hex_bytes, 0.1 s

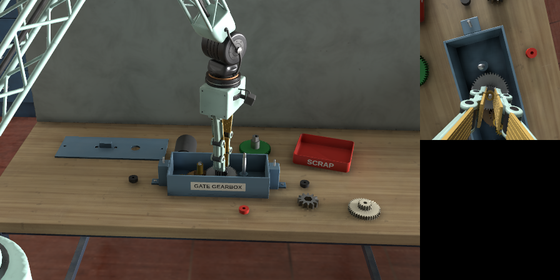R 36 803 1281, 0 100 0, -43 0 -90, 16. Base. Camera 884, 0 50 87, 100 -1 0

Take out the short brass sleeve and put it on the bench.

8017FD77B800800800EBF800800800
